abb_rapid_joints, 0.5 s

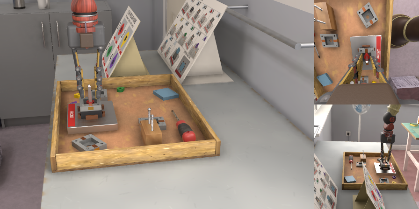R joints -22 25 37 98 0 20 105, 492 188 97, 0 0 -100, -99 -12 0, 27. Torso joints 352. Base. Camera 616 -842 494, 5 92 -40, 100 -5 0
MoveAbsJ [-22.0,25.5,36.8,97.9,0.3,19.7,104.7], vmax, fine, tool0;
g_MoveTo 26.9;
Set_torso [352.2];
Set_base [0.0,0.0,0.0];

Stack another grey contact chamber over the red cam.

MoveAbsJ [-18.6,17.8,34.8,102.6,0.3,24.4,89.3], vmax, fine, tool0;
g_MoveTo 70.0;
Set_base [0.1,0.2,0.0];
